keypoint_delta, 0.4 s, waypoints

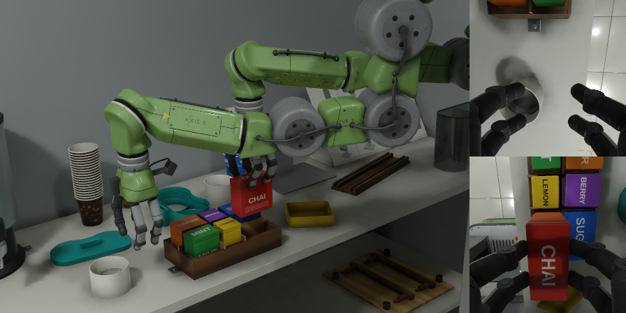R 15 541 1311, 0 100 0, -58 0 81, 34, tips 18 -24 146, 18 26 146, -18 26 146, -18 -25 146. L -213 582 1139, -4 100 8, 57 9 -82, 45, tips 19 30 147, 18 -31 147, -18 -30 146, -18 31 147. Base. Camera 718, -1 35 94, 100 4 0

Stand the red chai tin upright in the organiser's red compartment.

R501546498492501515509500490t500525490i500464484m500464484r500534485 L500500500498499504503500497t500500500i500500500m500500500r500500500 B500500500
